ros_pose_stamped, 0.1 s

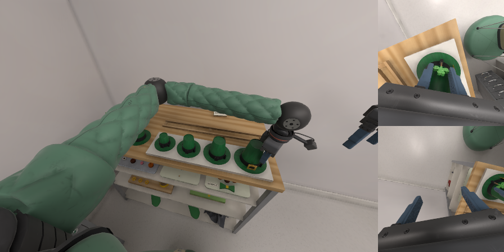R 551 -455 216, 0 0 -100, -42 91 0, 89. L 525 -209 88, 2 -2 -100, -83 56 -3, 35. Base. Head 14 39. Camera 143 15 519, 74 19 -64, 25 -97 -1
right_pose: {position: {x: 0.5507, y: -0.4546, z: 0.2157}, orientation: {x: 0.216, y: -0.976, z: 0.000, w: 0.001}}
right_gripper: {position: 0.0892}
left_pose: {position: {x: 0.5254, y: -0.2091, z: 0.0880}, orientation: {x: -0.470, y: 0.883, z: -0.013, w: 0.006}}
left_gripper: {position: 0.0348}
base: {forward: 0.0000, left: 0.0000, turn_left: 0.000}
head: {pan: 0.249, tilt: 0.687}

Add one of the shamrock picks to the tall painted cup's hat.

right_pose: {position: {x: 0.5510, y: -0.4548, z: 0.2159}, orientation: {x: 0.216, y: -0.976, z: -0.001, w: 0.001}}
left_pose: {position: {x: 0.5252, y: -0.2094, z: 0.0825}, orientation: {x: -0.469, y: 0.883, z: -0.013, w: 0.010}}
left_gripper: {position: 0.0315}
head: {pan: 0.251, tilt: 0.688}
